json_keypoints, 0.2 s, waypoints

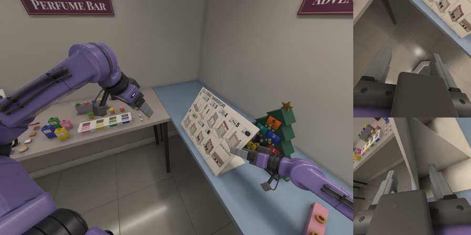R 554 -83 1004, 44 80 -40, 63 -60 -50, 60. L 439 299 1199, 45 -12 -88, -25 -97 0, 72. Base. Camera 130 33 1468, 72 30 -62, 38 -93 0
{"right": {"points": [501.1, -179.2, 1053.0, 528.8, -59.2, 1024.2, 579.2, -106.9, 984.7]}, "left": {"points": [384.8, 313.3, 1305.2, 427.6, 254.4, 1199.3, 450.8, 343.6, 1199.2]}, "base": [0.0, 0.0, 0.000]}

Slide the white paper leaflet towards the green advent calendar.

{"right": {"points": [448.2, -248.7, 1101.7, 476.7, -129.0, 1072.4, 526.1, -177.2, 1032.3]}, "left": {"points": [383.8, 313.9, 1305.3, 427.0, 255.1, 1199.4, 450.2, 344.3, 1199.5]}, "base": [-0.1, 0.0, 0.001]}
